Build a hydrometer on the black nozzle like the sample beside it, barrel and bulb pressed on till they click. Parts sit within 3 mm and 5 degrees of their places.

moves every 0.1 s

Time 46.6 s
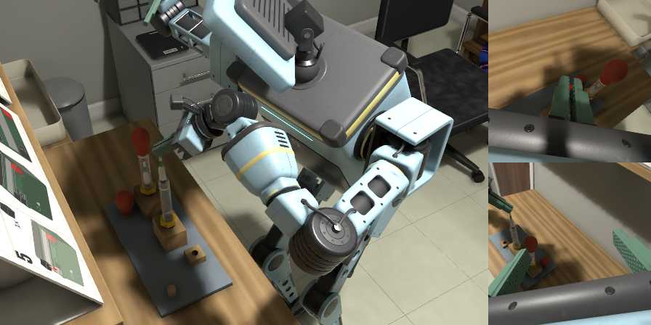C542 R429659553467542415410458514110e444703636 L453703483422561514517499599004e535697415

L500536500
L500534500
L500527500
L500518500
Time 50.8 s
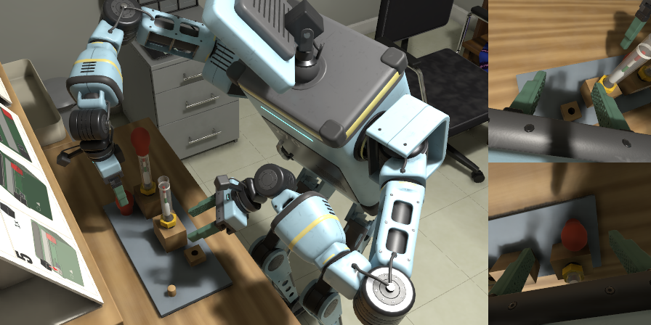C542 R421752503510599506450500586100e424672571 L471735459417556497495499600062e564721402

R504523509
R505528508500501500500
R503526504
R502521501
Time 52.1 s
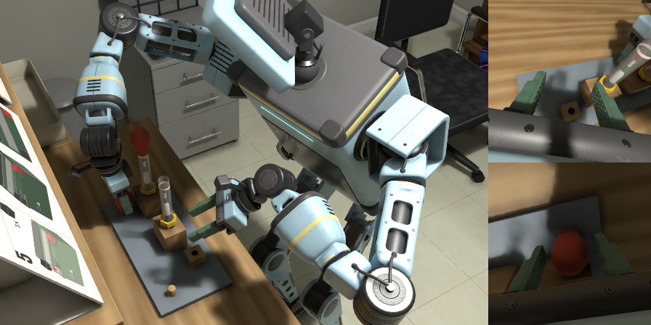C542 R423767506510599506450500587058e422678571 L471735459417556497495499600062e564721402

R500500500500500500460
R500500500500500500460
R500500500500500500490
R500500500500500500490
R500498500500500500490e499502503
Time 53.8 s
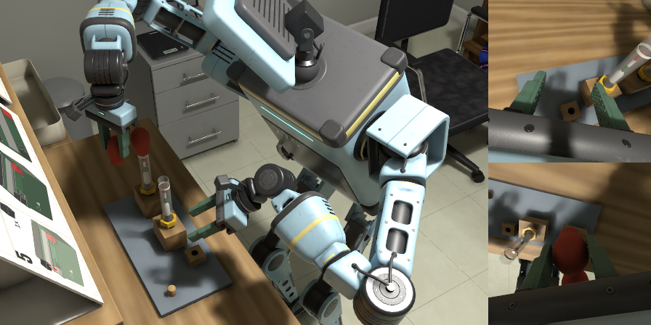C542 R430713495496600494416500554044e431658576 L471735459417556497495499600062e564721402

R546481483494483503500e508488494
R548488482495484502500e508489490
R545496483496489501500e508490486
R540503484498494501500e500502481
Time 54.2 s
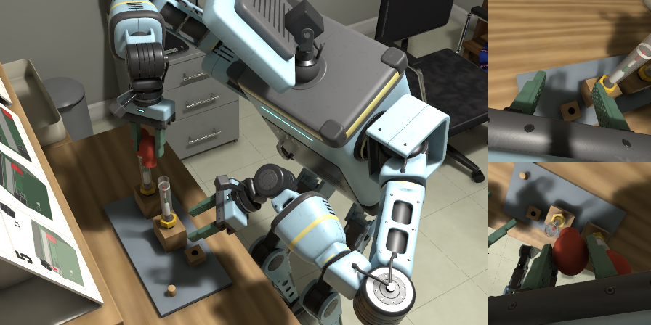C542 R450709488494599486407500536044e435652571 L471735459417556497495499600062e564721402

R529509488499497500500e489518480
R515515493e486522486
R506513497e490516493
R502506499e495508498
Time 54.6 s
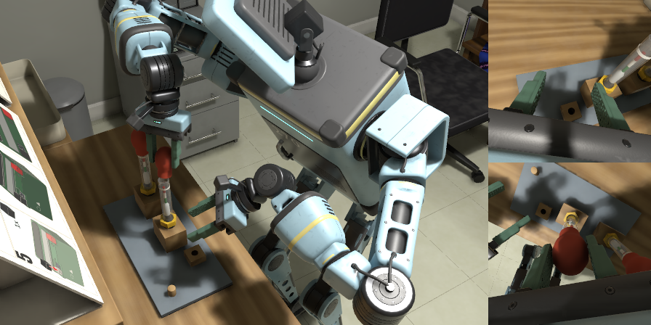C542 R456714485495599486406500535044e431659565 L471735459417556497495499600062e564720403

hold
hold
hold
R499502500
R498503499500500501500
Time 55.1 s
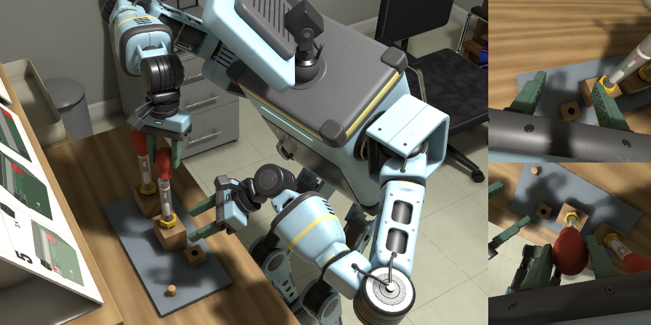C542 R456714485495599486406500535044e431660564 L471735459417556497495499600062e564720403

R498504499e497506498
R499504499
R499503498e496508497
R499501496e493515493
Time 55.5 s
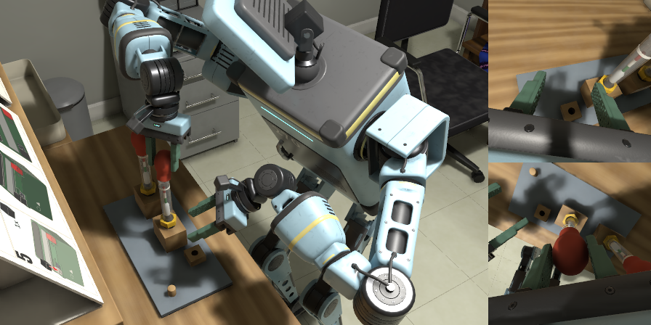C542 R456716485494599486406499535044e429663563 L471735459417556497495499600062e564721402

R498501495e490522491
R497501497e493517494
R499502499
hold
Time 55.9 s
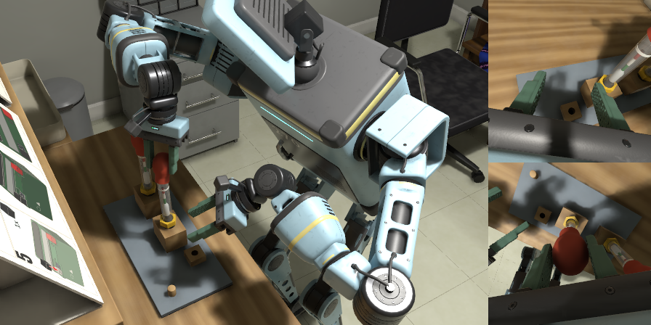C542 R455717483494599486406499535044e427669561 L471735459417556497495499600062e564721402

hold
hold
R499498500
R500496501e498503501
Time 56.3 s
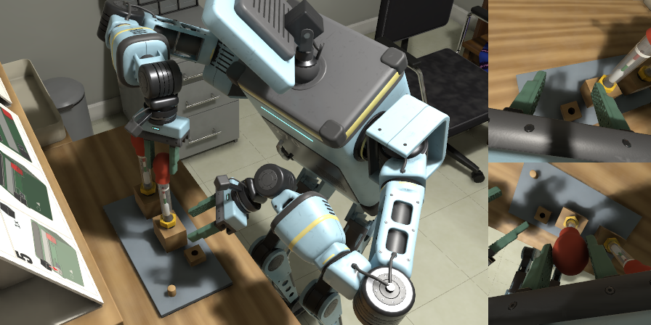C542 R455716483494599486406499534044e427669561 L471735459417556497495499600062e564721402

R501493504e498503502
R502492506
hold
R501498501
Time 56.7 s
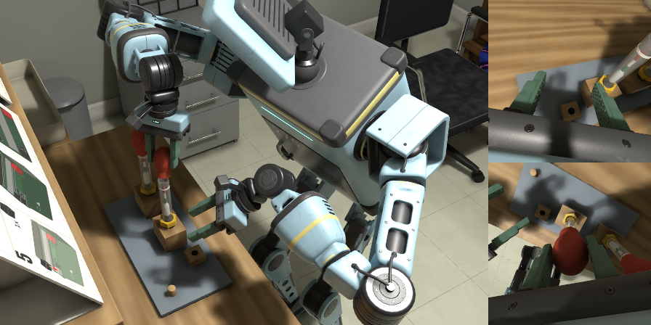C542 R456714485494599485406499534044e426669562 L471735459417556497495499600062e564720403

hold
hold
R499500501 B500500501
R498500503500501499500 B500500503
R497500505 B500500506
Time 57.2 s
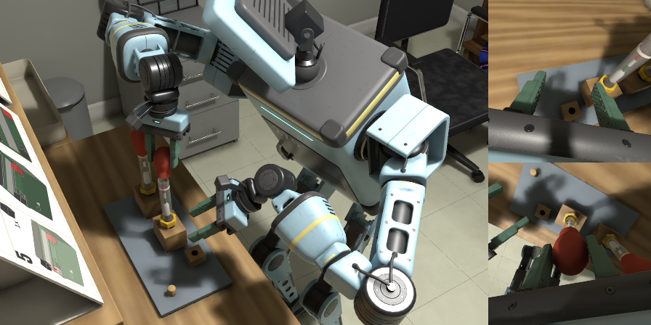C542 R455714485494599486406500535044e426669562 L471735459417556496495499600062e564720403

R496500507500502500500 B500500510
R496500509500503501500 B500500513
R495500511500503500500 B500500515
R493500513500504500500 B500500517
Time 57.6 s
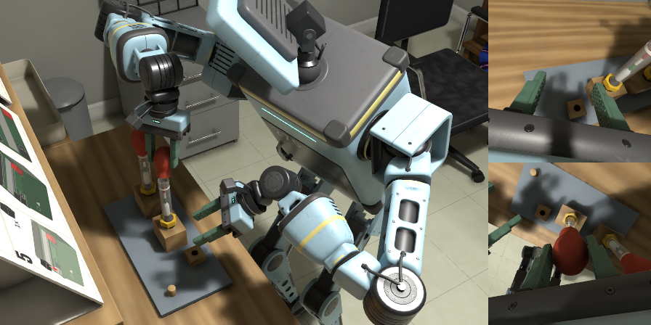C542 R456714485494599485406500535044e425669561 L474735456417556493491499600062e569720403

R492500515500504500500 B500500520
R492500515500504500500e497504514 B500500521
R492499515500504500500e496505516 B500500522
R492500516500504500500e497504516 B500500522
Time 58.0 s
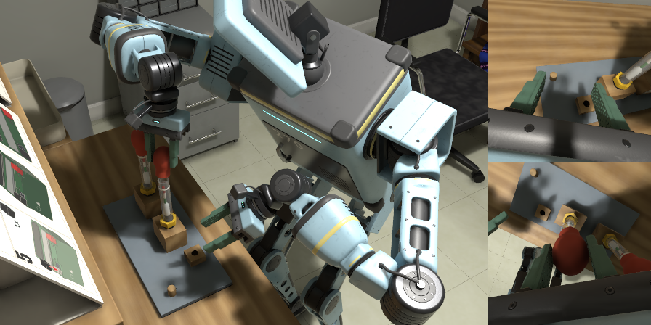C542 R455714485494599485406500535044e422671560 L480735451418556488485499599062e578720404

R492500516500505500500 B500500522
R492500515501505500500 B500500521
R493500514501504500500 B500500519
R493500513500503500500 B500500518
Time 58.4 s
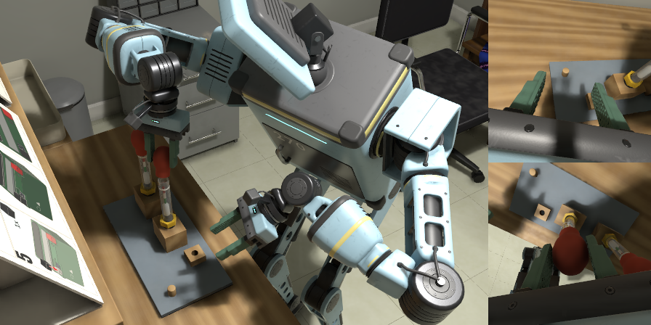C542 R455714485494599486406500535044e419672558 L486735446419556483478499598062e587721406

R494500512500503500500 B500500516
R495500510500503500500 B500500513
R496500507 B500500510
R497500505500501500500 B500500508
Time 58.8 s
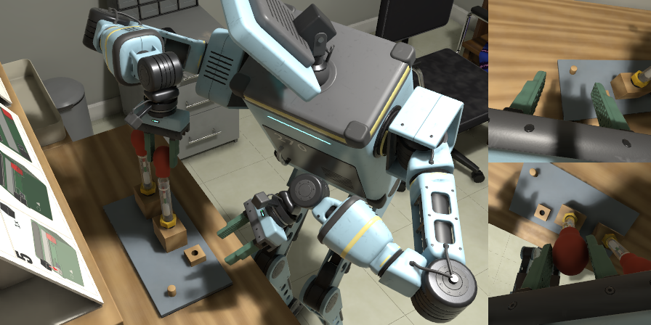C542 R455714485494599485406500535044e418672557 L490735443420556479474499597062e592720407

R499500503500501500500
hold
R500500500
hold
hold
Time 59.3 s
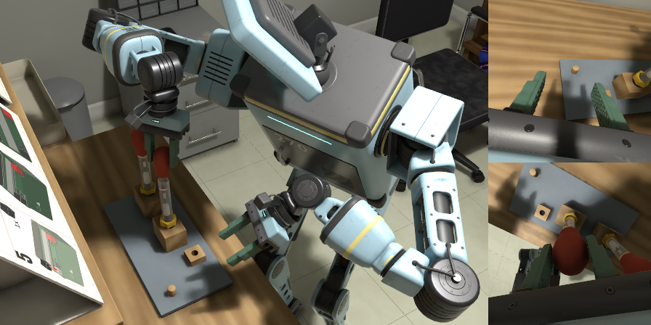C542 R455714485494599485406500535044e418672557 L490735443420556479474499596062e593720407

R500501500
R501503499
R501504498
R501504498
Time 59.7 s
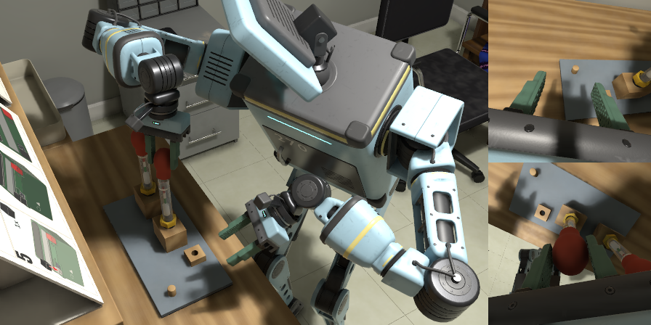C542 R456715485494599485406500535044e418673557 L490735443420556479474499596062e593720407

R501504499
R500503498
R498501496
R498500495
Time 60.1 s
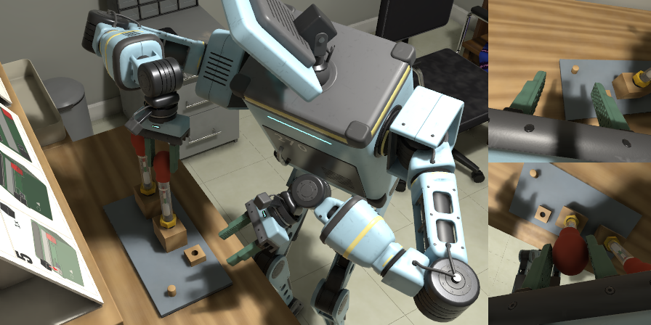C542 R455716484494599485406500535044e418673556 L490735443420556479474499596062e593720407

R499501497
R500502499501500500500
R500501499505500498500
R500501498509499497500
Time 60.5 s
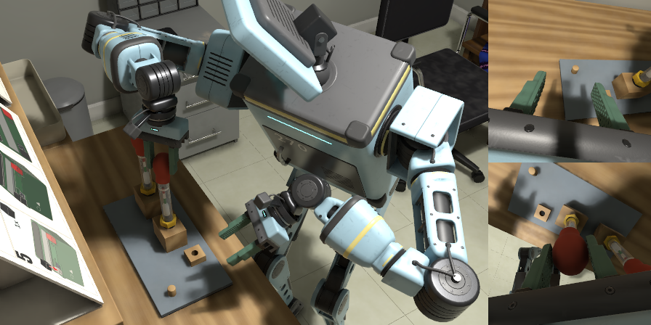C542 R455716483496599490406500535044e418673554 L490735443420556479474499596062e593720407

R499501497511499496500
R499501498512500495500
R500501498512500495500e503502480
R500502498511500496500
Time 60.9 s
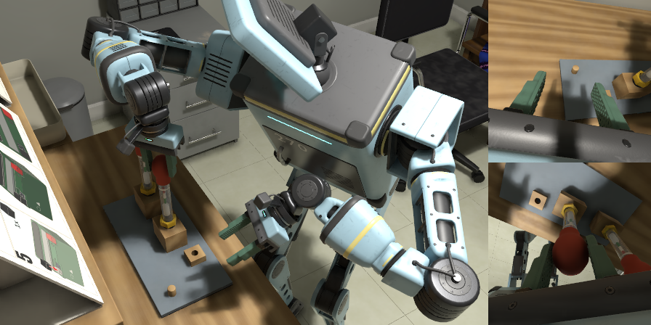C542 R455717482503600508406500534044e419672546 L490735443420556479474499596062e593720407

R500503499506500498500
R500504500
R500505501
R500505501
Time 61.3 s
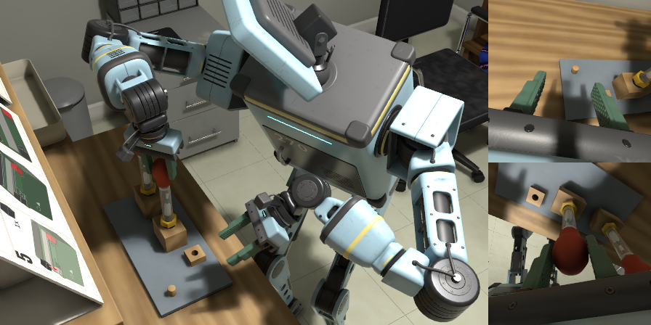C542 R455719482504599512406500534044e420673544 L490735443420556479474499596062e593720407

R500506500
R500507499
R499509499
R499512500
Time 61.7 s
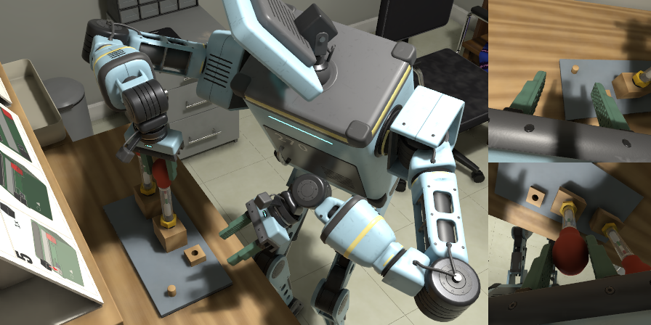C542 R455719482504599512406500534044e420673544 L491735443420556479474499596062e593720407

R499514500
R499516500
R499518500
R499501499
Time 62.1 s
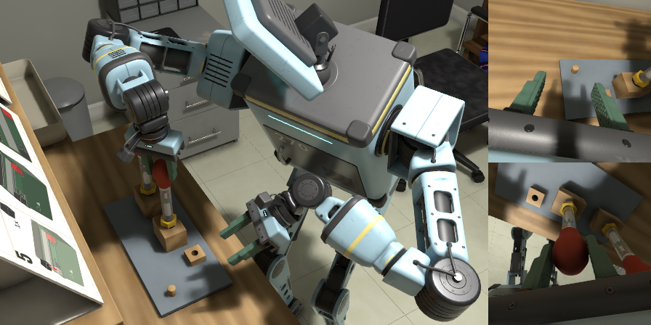C542 R455719482503599512406499534044e420673544 L491735443420556479474499596062e593720407

hold
hold
hold
hold
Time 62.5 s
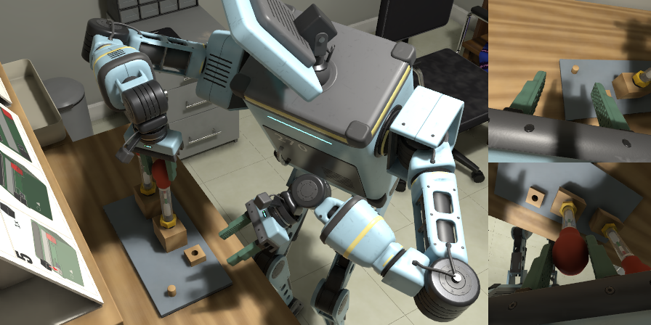C542 R455719482503599512406499534044e420672544 L491735443420556479474499596062e593720407

R500501500
hold
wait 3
R500501500500500500522
hold
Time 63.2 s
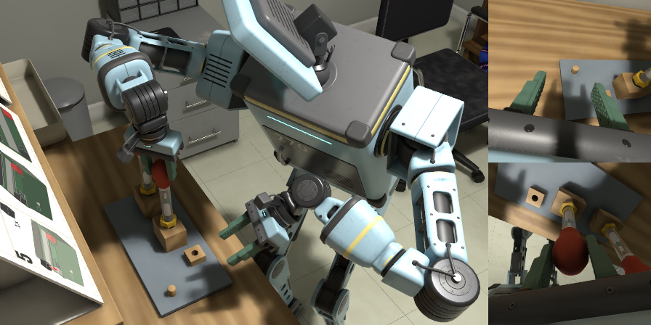C542 R455719482504599512406499534049e420672544 L491735443420556479474499596062e593720407

hold
hold
R500494500
R500484499
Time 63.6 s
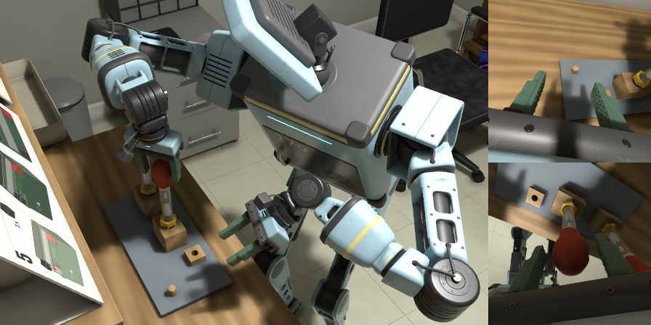C542 R455719482504599512406499534066e420672544 L490735443420556479474499596062e593720407

R500471497
R499459495
R499455495e513475497
R499456495e516472498
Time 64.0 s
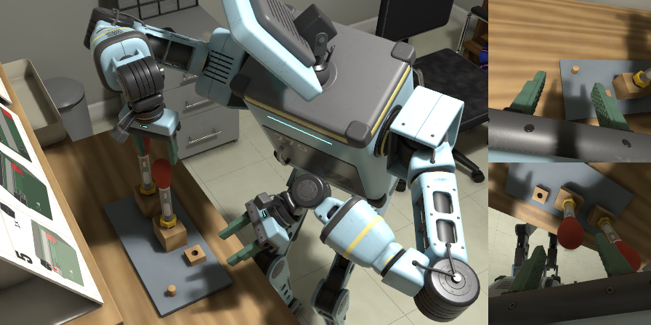C542 R454703480504599511406499535066e424664543 L490735443420556479474499596062e593720407

R499463496e516474499
R499473497
R499483498
R499493499
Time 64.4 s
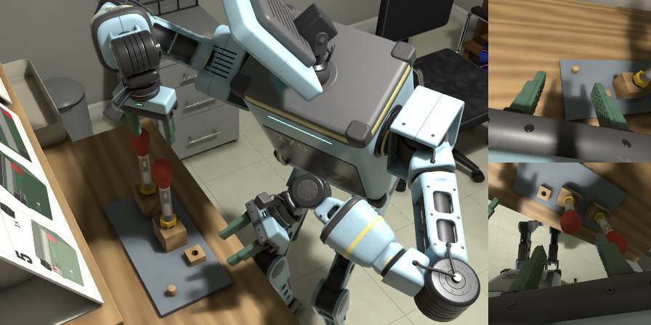C542 R454690478504599511406499535066e429656543 L491735443420556479474499596062e593720407

hold
hold
hold
hold
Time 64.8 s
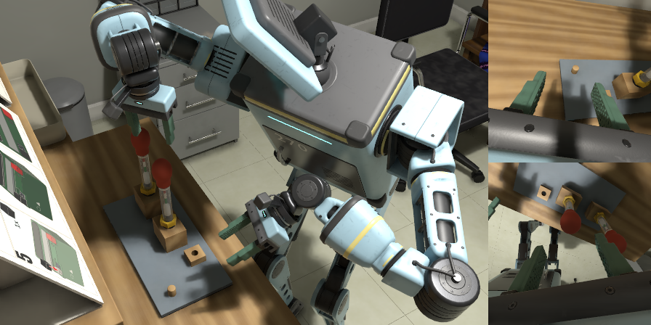C542 R454690478503599511406499535066e429656543 L490735443420556479474499596062e593720407

hold
hold
hold
hold
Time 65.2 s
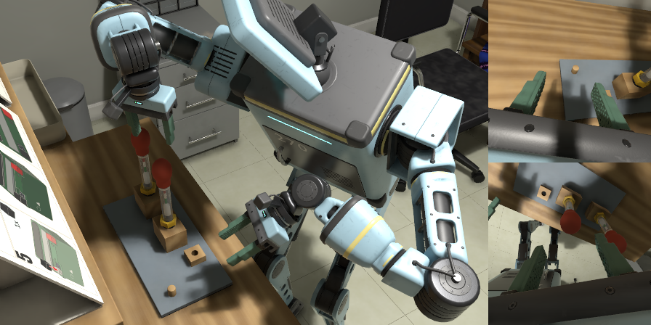C542 R454690478503599511406499535066e429656542 L490735443420556479474499596062e593720407

done
